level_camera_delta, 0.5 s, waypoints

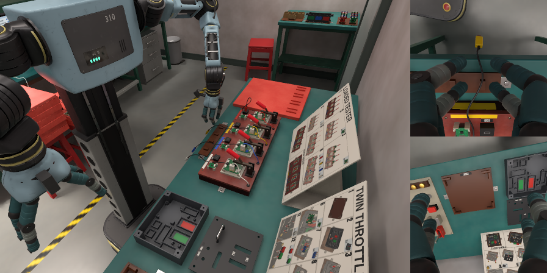R -275 368 250, 0 100 0, 59 0 81, 112, tips 19 -66 131, 19 66 131, -19 66 131, -19 -66 131. L 0 649 914, -6 100 3, 44 0 90, 27, tips 18 21 131, 19 -22 131, -19 -22 131, -19 22 131. Base. Camera 707, -3 64 77, 100 5 0

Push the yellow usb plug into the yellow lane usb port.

R500500500 L464554521504510514501t500500500i500499500m500500500r500500500 B500500500
